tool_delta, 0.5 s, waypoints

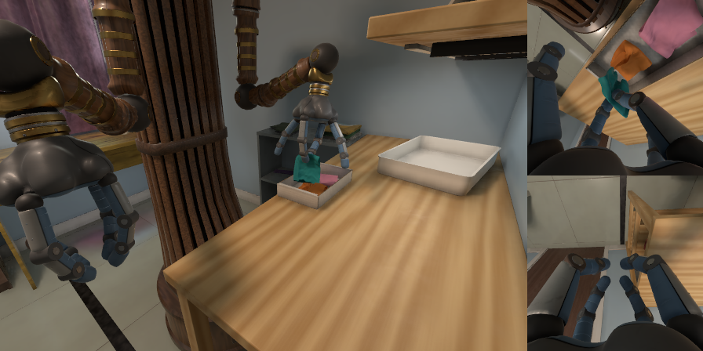R -254 245 279, 20 96 -17, 98 -19 9, 32, tips 0 -26 179, 26 0 179, 0 26 179, -26 0 179. L 128 246 703, -16 96 -23, 63 28 73, 0, tips 0 6 180, 116 0 177, 0 -13 180, -116 0 177. Base. Camera 1178, -1 40 92, 100 4 0

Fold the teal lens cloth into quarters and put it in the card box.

R500500500500500500499t500500500i500500500m500501500r500500500 L500506506500500500501t500485491i500500500m500522487r500500500 B500500500
